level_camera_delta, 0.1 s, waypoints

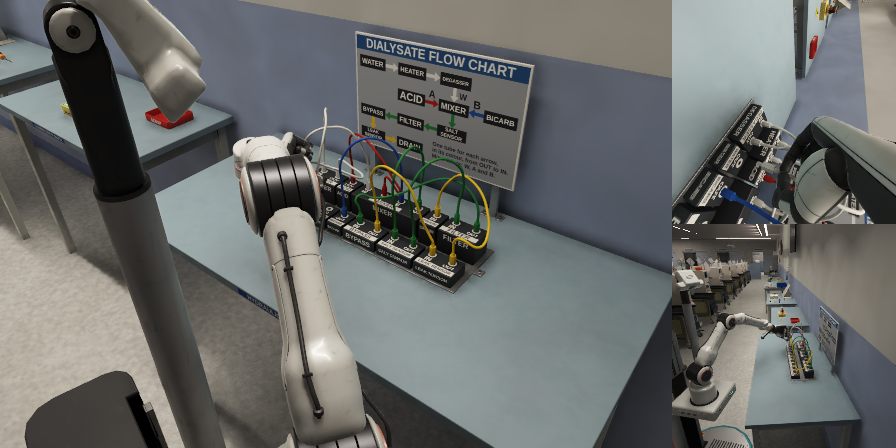R -71 699 1203, 76 53 36, -48 9 87, 0, tips 25 56 155, 26 74 157, 9 64 89, -15 61 79, -31 60 72. Base. Camera 836, -3 57 82, 100 5 0

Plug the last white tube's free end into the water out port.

R519524509500500501500t502519490i504482489m500500500r500500500l501499500 B500500500
